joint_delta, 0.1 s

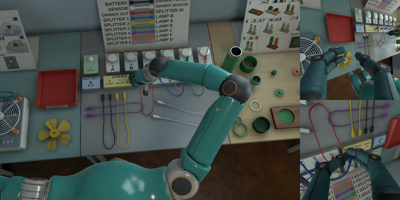R joints 148 68 -126 112 -63 38 150, 519 -113 139, 20 35 -92, 5 93 36, 0, tips 0 -8 144, 12 1 143, -12 13 147. L joints 37 83 31 108 -69 100 -59, 438 361 278, 32 -47 -82, -17 -88 44, 22, tips 0 20 145, 12 -19 147, -12 -19 146. Torso joints 392. Base. Camera -19 -120 1270, 37 -3 -93, -8 -100 0

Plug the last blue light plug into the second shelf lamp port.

R500426501457365509564500t500516492i500492496m500480491 L499498499500499499499499t500500500i500500501m500500500 B500500500
